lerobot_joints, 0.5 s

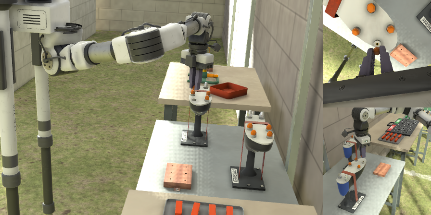R joints 38 105 -82 109 107 -92 -160, 673 151 944, 0 1 -100, 79 -61 -1, 13. Torso joints 563. Base. Camera 694 -1419 1390, -8 94 -32, 99 10 5
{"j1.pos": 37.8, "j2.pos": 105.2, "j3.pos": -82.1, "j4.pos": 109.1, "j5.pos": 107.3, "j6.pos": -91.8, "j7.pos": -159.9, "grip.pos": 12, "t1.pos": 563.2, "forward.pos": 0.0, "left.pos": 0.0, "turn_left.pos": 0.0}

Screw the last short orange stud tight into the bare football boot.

{"j1.pos": 37.9, "j2.pos": 102.9, "j3.pos": -84.2, "j4.pos": 110.5, "j5.pos": 104.4, "j6.pos": -90.4, "j7.pos": -159.7, "grip.pos": 0, "t1.pos": 563.2, "forward.pos": 0.0, "left.pos": -0.1, "turn_left.pos": 0.0}
